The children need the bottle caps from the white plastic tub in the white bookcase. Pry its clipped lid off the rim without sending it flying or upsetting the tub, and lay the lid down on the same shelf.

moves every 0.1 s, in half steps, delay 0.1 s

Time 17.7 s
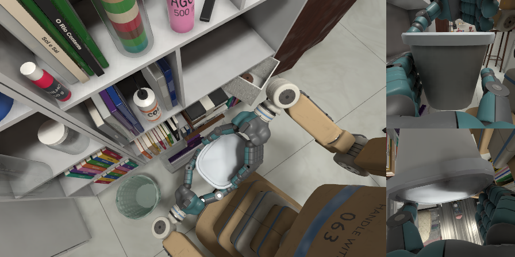C572 R527667278447560440562480424144t500408680i543578683m514578683r486578683l457578683e628655278 L519694270568500573573500432148t500586684i543412685m514412685r486412685l457412685e531658174

L503496500t500497501i500502501m500502501r500502501l500502501
Lt500504499i500499500m500499500r500499500l500499500
Lt500504497i500498499m500498499r500498499l500498499
Lt500504497i500500499m500500499r500500499l500500499
Rt500519506 Lt500497498i500507499m500507499r500507499l500507499
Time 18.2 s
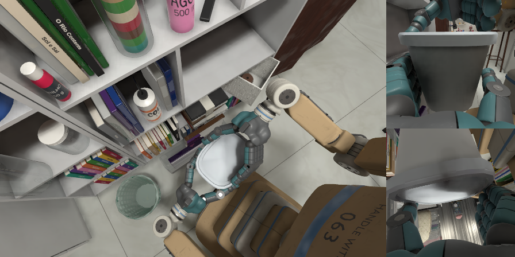C572 R527667278447560440562480424144t500408680i543578683m514578683r486578683l457578683e628655278 L519694270568500574574500432153t500590682i543412684m514412684r486412684l457412684e531658174

Lt500491499i500511500m500511500r500511500l500511500
Lt500490499i500511500m500511500r500511500l500511500
Lt500490499i500506500m500511500r500511500l500511500
Lt500490499i500496500m500511500r500511500l500511500
Lt500489500m500511500r500511500l500511500
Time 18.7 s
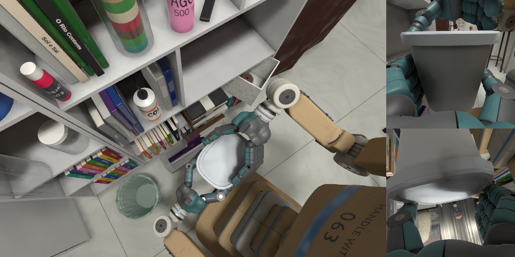C572 R527667278447560440562480425144t500408680i543578683m514578683r486578683l457578683e628655278 L519694270568500574574500432130t500580681i543424684m514424684r486424684l457424684e531658174

Lt500502500m500499500r500512500l500512500
R500496500 Li500493500
hold
Lr500512500l500512500
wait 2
Rt500518506i500487503 Lt500496501i500501500m500501500r500501500l500501500
Lt500489503i500504501m500504501r500504501l500504501
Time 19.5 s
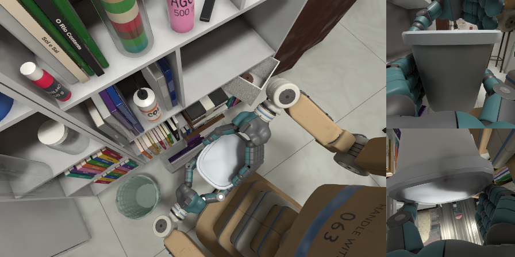C572 R527667278447560440563479425144t500408681i543578683m514578683r486578683l457578683e628655278 L519694270568500574574499432131t500582680i543425684m514425684r486425684l457425684e531658174

Lt500482503i500507501m500507501r500507501l500507501
Lt500482502i500509501m500509501r500508501l500508501
Lt500484502
Li500510501m500510501
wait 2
R497496500501500498500
